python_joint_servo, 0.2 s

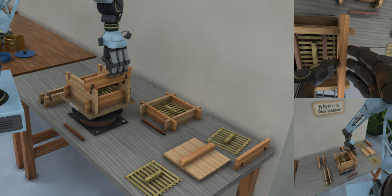R joints 12 19 33 121 -24 46 112, 577 120 273, 3 -11 -99, 26 -96 11, 9, tips 0 -18 176, 30 14 178, 0 14 178, -30 15 178. Torso joints 473. Base. Camera 79 -1117 847, 42 78 -46, 89 -44 6
arm.servo_j([0.203, 0.337, 0.571, 2.105, -0.416, 0.797, 1.950])
arm.gripper.move(0.009)
arm.move_thumb(0.000, -0.018, 0.176)
arm.move_index(0.030, 0.014, 0.178)
arm.move_middle(0.000, 0.014, 0.178)
arm.move_ring(-0.030, 0.015, 0.178)
torso.move(0.473)
base.move(0.000, 0.000, 0.000)

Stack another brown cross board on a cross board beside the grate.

arm.servo_j([0.190, 0.354, 0.558, 2.117, -0.434, 0.772, 1.969])
arm.gripper.move(0.000)
arm.move_thumb(0.000, -0.003, 0.170)
arm.move_index(0.030, 0.007, 0.175)
arm.move_middle(0.000, 0.007, 0.175)
arm.move_ring(-0.030, 0.009, 0.176)
